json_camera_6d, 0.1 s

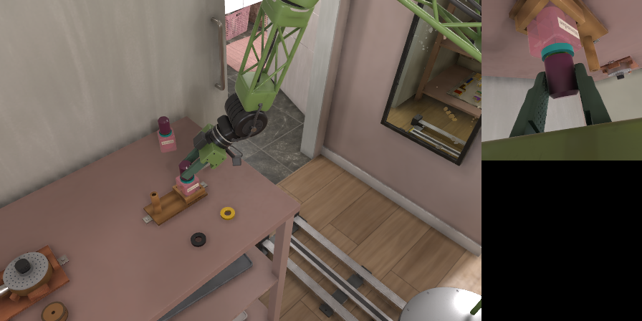R -154 30 1046, -69 59 41, 16 68 -71, 34. Base. Camera 1689, 0 -72 -69
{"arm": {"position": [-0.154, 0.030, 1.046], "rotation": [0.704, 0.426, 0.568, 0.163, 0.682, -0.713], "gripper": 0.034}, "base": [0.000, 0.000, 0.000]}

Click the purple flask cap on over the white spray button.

{"arm": {"position": [-0.155, 0.032, 1.049], "rotation": [0.702, 0.428, 0.569, 0.163, 0.680, -0.714], "gripper": 0.000}, "base": [0.000, 0.000, 0.000]}
